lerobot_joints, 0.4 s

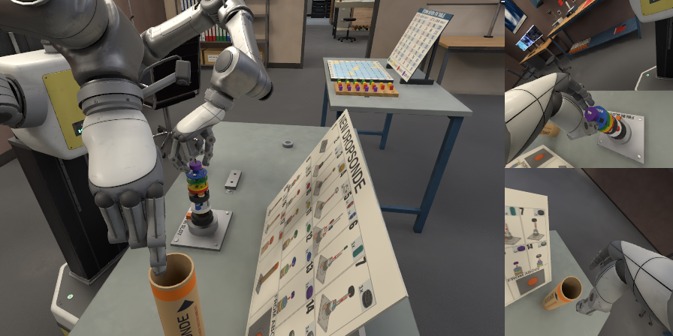R joints 125 67 -124 76 -86 70 -107, 711 -384 313, 0 0 -100, 70 -71 0, 48, tips 11 7 134, 16 95 135, 7 47 80, -11 43 71. L joints 116 35 -118 84 -8 56 84, 541 -76 208, 0 0 -100, 56 83 0, 33, tips 15 -26 134, 25 -76 135, 7 -75 135, -11 -43 67. Torso joints 596. Base. Camera 933 -574 566, -37 77 -52, 90 43 -1
{"right_j1.pos": 125.2, "right_j2.pos": 66.7, "right_j3.pos": -124.2, "right_j4.pos": 76.0, "right_j5.pos": -86.4, "right_j6.pos": 69.6, "right_j7.pos": -107.1, "right_grip.pos": 47, "right_thumb_x.pos": 11.4, "right_thumb_y.pos": 6.8, "right_thumb_z.pos": 134.3, "right_index_x.pos": 15.8, "right_index_y.pos": 95.3, "right_index_z.pos": 135.4, "right_middle_x.pos": 6.9, "right_middle_y.pos": 47.4, "right_middle_z.pos": 79.9, "right_ring_x.pos": -10.7, "right_ring_y.pos": 43.1, "right_ring_z.pos": 70.9, "left_j1.pos": 115.7, "left_j2.pos": 34.8, "left_j3.pos": -118.4, "left_j4.pos": 84.1, "left_j5.pos": -8.3, "left_j6.pos": 55.9, "left_j7.pos": 84.1, "left_grip.pos": 32, "left_thumb_x.pos": 14.6, "left_thumb_y.pos": -26.2, "left_thumb_z.pos": 133.7, "left_index_x.pos": 25.3, "left_index_y.pos": -76.2, "left_index_z.pos": 135.3, "left_middle_x.pos": 7.1, "left_middle_y.pos": -75.2, "left_middle_z.pos": 134.6, "left_ring_x.pos": -10.7, "left_ring_y.pos": -43.4, "left_ring_z.pos": 66.7, "t1.pos": 596.3, "forward.pos": 0.0, "left.pos": 0.0, "turn_left.pos": 0.0}

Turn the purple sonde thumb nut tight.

{"right_j1.pos": 125.1, "right_j2.pos": 66.7, "right_j3.pos": -124.2, "right_j4.pos": 76.0, "right_j5.pos": -86.4, "right_j6.pos": 69.6, "right_j7.pos": -107.1, "right_grip.pos": 46, "right_thumb_x.pos": 11.0, "right_thumb_y.pos": 6.9, "right_thumb_z.pos": 134.3, "right_index_x.pos": 15.9, "right_index_y.pos": 94.8, "right_index_z.pos": 135.3, "right_middle_x.pos": 6.2, "right_middle_y.pos": 47.4, "right_middle_z.pos": 79.7, "right_ring_x.pos": -10.7, "right_ring_y.pos": 43.1, "right_ring_z.pos": 71.0, "left_j1.pos": 115.7, "left_j2.pos": 34.8, "left_j3.pos": -118.4, "left_j4.pos": 84.1, "left_j5.pos": -8.3, "left_j6.pos": 55.9, "left_j7.pos": 84.1, "left_grip.pos": 29, "left_thumb_x.pos": 15.0, "left_thumb_y.pos": -28.3, "left_thumb_z.pos": 134.6, "left_index_x.pos": 25.4, "left_index_y.pos": -73.1, "left_index_z.pos": 135.6, "left_middle_x.pos": 7.1, "left_middle_y.pos": -71.4, "left_middle_z.pos": 135.0, "left_ring_x.pos": -10.8, "left_ring_y.pos": -43.5, "left_ring_z.pos": 71.2, "t1.pos": 596.3, "forward.pos": 0.0, "left.pos": 0.0, "turn_left.pos": 0.0}
